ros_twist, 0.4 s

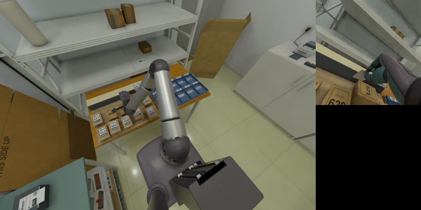R 637 117 913, 61 0 -79, 79 -8 61, 0, tips 15 41 124, 16 53 126, 6 44 68, -10 41 61, -21 40 55. Base. Camera 5 120 1618, 49 -27 -83, -47 -88 0

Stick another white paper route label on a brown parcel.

twist: {linear: {x: -0.048, y: 0.050, z: -0.050}, angular: {x: 0.01, y: 0.06, z: -0.02}}
gripper: {position: 0.001}
thumb: {thumb_x: 0.000, thumb_y: 0.000, thumb_z: 0.000}
index: {index_x: 0.000, index_y: 0.000, index_z: 0.000}
middle: {middle_x: 0.000, middle_y: 0.000, middle_z: 0.000}
ring: {ring_x: 0.000, ring_y: 0.000, ring_z: 0.000}
little: {little_x: 0.000, little_y: 0.000, little_z: 0.000}
cmd_vel: {linear: {x: 0.000, y: 0.000}, angular: {z: 0.000}}
